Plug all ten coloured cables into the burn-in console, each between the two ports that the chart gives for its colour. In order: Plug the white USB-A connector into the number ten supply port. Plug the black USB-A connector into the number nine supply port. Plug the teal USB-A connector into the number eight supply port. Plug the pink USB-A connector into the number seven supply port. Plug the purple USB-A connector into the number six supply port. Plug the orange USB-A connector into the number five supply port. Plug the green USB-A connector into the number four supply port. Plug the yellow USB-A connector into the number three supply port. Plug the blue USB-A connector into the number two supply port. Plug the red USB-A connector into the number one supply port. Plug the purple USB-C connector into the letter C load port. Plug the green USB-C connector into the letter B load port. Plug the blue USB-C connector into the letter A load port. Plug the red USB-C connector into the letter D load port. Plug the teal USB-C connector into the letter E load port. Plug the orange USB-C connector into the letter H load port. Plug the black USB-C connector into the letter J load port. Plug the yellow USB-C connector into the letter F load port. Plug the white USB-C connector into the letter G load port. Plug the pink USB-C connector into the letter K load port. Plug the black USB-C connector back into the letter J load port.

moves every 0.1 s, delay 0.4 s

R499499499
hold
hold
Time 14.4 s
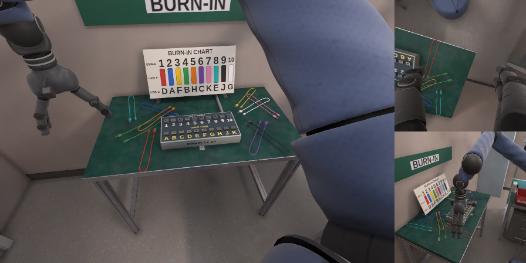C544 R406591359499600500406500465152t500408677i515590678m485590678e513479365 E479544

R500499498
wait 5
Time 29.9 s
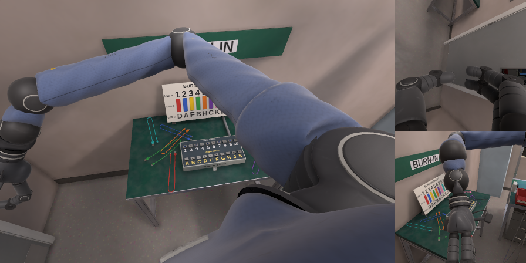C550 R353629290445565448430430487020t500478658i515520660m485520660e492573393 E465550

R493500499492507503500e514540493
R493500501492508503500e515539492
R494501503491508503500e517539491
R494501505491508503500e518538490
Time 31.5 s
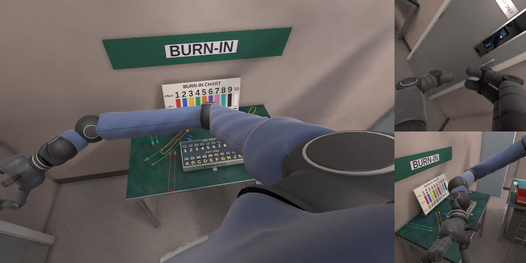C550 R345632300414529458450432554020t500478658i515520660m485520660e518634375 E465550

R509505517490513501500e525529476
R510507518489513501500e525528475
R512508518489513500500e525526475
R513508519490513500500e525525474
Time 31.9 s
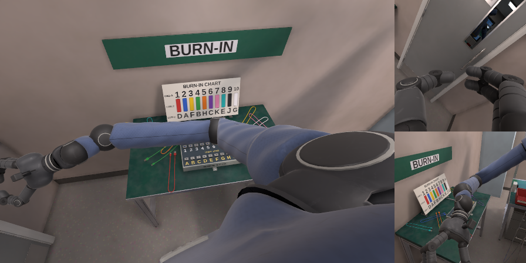C550 R347633307408522469462440571020t500478658i515520660m485520660e527647366 E465550

R515510521490513500500e525524474
R516511522490513500500e526522473
R518512523490514499500e525521473
R520513524490514499500e525519472
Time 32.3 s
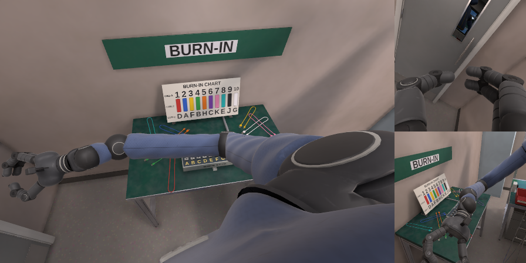C550 R352637316403518483476453585020t500478658i515520660m485520660e537658355 E465550

R522513525491514499500e526518472
R524512528491514500500e526516472
R525514529491514499500e525516472
R527514530492514499500e524514472
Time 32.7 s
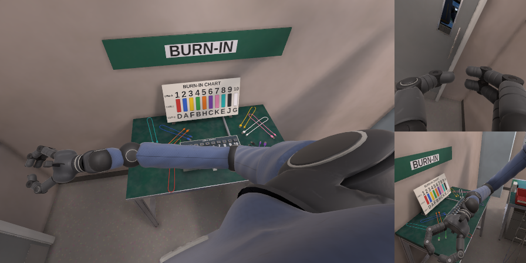C550 R360642327402518499493467594020t500478658i515520660m485520660e548666344 E465550

R529513532493514499500e524513472
R531514533493515499500e524511472
R533514533493515499500e524510472
R536514532494515498500e523509471
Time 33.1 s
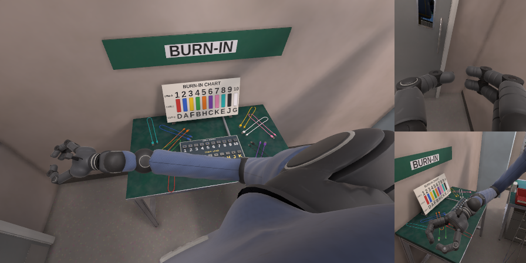C550 R370648340403521516512480597020t500478658i515520660m485520660e559673333 E465550

R538515531494514498500e523508472
R539516530494514498500e523507472
R541517530494515498500e522506473
R542517528495514498500e522504473
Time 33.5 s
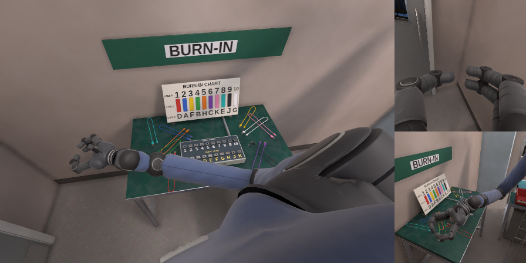C550 R385655355409525533531490595020t500478658i515520660m485520660e569677322 E465550

R543517525495514497500e521503473
R544517523495513497500e520503474
R545517521495513497500
R545517520495513497500
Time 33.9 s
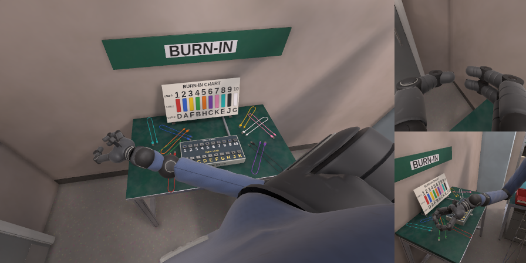C550 R402662369418531547549498587020t500478658i515520660m485520660e579679311 E465550

R545516518495513497500e519500475
R545516515495512497500e518499474
R545515513496512497500e518499476
R545514512496511497500e517499478
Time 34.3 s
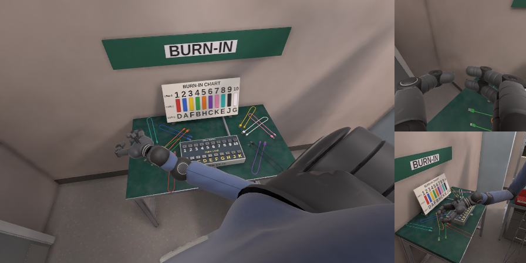C550 R422670379429539558564503577020t500478658i515520660m485520660e589679301 E465550

R545514511496511497500e517498479
R544513509496511497500e516497480
R543512507496510497500e515496480
R542511506497510497500e514496481
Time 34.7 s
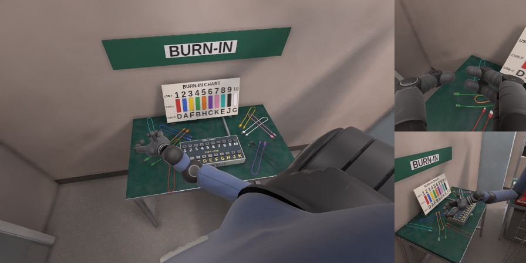C550 R442678386441546566576505565020t500478658i515520660m485520660e597678291 E465550

R540510505497509497500e514496482
R539510503497509497500e513495483
R538508503497509497500e513495484
R537507502497508497500e513495485
